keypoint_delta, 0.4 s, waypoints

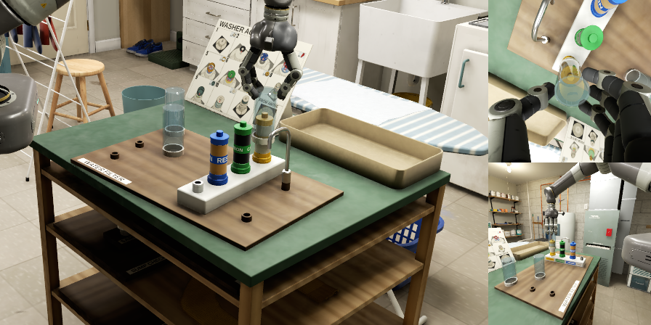R 86 508 1567, -3 100 0, -97 -3 23, 52, tips 0 -35 175, 30 27 177, 0 41 179, -30 28 177. Base. Camera 754, 2 41 91, 100 -5 0

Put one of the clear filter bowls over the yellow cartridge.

R500540500486499503514501497t500516496i500497499m500479496r500495499 B500500500
